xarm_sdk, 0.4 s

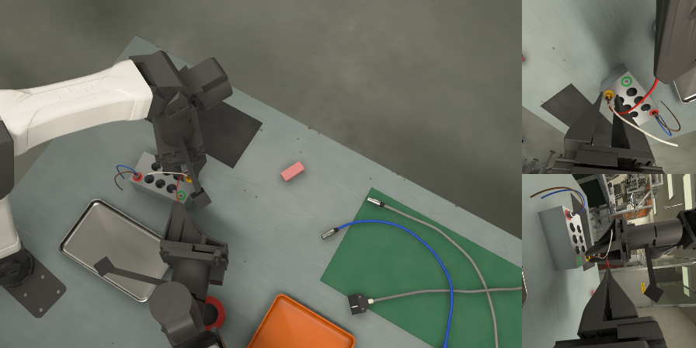R 307 120 115, 83 54 -11, 9 6 99, 0. L 372 160 65, 0 0 -100, -80 61 0, 22. Camera 198 -151 962, 27 23 -94, 64 -77 0
right.set_servo_cartesian([306.6, 120.1, 114.5, 96.2, 0.0, 122.9])
right.set_gripper_position(0)
left.set_servo_cartesian([372.0, 160.4, 64.7, 179.9, 0.2, -127.3])
left.set_gripper_position(249)

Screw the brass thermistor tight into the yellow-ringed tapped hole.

right.set_servo_cartesian([306.6, 120.1, 114.5, 96.3, 0.1, 122.9])
left.set_servo_cartesian([372.7, 161.0, 64.9, 179.6, 0.1, -90.8])
left.set_gripper_position(84)
